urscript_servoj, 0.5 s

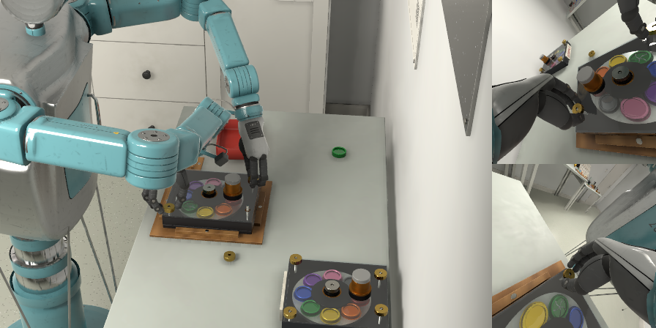R joints 97 13 -104 95 118 -96 -123, 349 -72 61, 0 0 -100, -92 -39 0, 24, tips 16 27 124, 23 66 125, 7 66 125. L joints 104 31 -114 97 87 -31 6, 521 53 58, 0 1 -100, -47 88 1, 16, tips 14 -32 124, 24 -63 125, 7 -62 124. Torso joints 268. Base. Camera 690 -1465 1150, -10 82 -57, 99 12 -1
servoj([1.6871, 0.2267, -1.8153, 1.6565, 2.0535, -1.6684, -2.1453]) # right
rq_move(191) # right
set_thumb([0.016, 0.027, 0.124]) # right
set_index([0.023, 0.066, 0.125]) # right
set_middle([0.007, 0.066, 0.125]) # right
servoj([1.8142, 0.5350, -1.9950, 1.6926, 1.5198, -0.5484, 0.1095]) # left
rq_move(212) # left
set_thumb([0.014, -0.032, 0.124]) # left
set_index([0.024, -0.063, 0.125]) # left
set_middle([0.007, -0.062, 0.124]) # left
set_torso([0.268])
set_base([0.000, 0.000, 0.0000])

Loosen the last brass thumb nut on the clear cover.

servoj([1.6650, 0.4612, -1.7895, 1.7642, 2.1284, -1.3251, -1.6360]) # right
rq_move(186) # right
set_thumb([0.016, 0.026, 0.124]) # right
set_index([0.023, 0.067, 0.125]) # right
set_middle([0.007, 0.067, 0.125]) # right
servoj([1.7323, 0.4732, -1.8846, 1.8712, 0.8196, -1.0534, 1.3627]) # left
rq_move(252) # left
set_thumb([0.017, -0.045, 0.120]) # left
set_index([0.023, -0.057, 0.123]) # left
set_middle([0.007, -0.058, 0.122]) # left
